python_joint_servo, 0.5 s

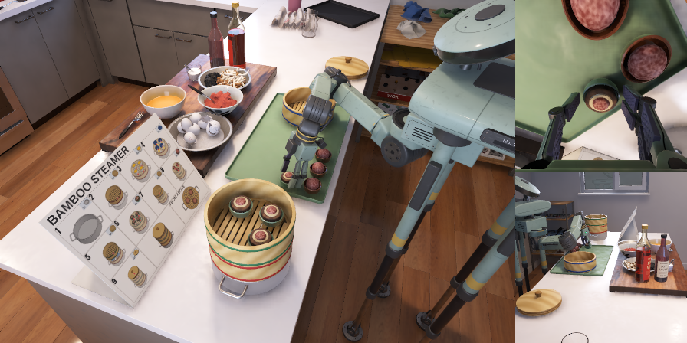R joints 18 99 -63 132 -78 94 -126, 463 299 36, 12 25 -96, -89 45 0, 69. Torso joints 599. Base. Camera 11 974 809, 48 -55 -68, -75 -66 0
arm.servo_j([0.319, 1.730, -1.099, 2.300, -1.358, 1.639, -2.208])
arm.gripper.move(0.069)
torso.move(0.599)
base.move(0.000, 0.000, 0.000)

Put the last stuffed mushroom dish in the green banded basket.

arm.servo_j([0.320, 1.728, -1.104, 2.303, -1.362, 1.636, -2.208])
arm.gripper.move(0.050)
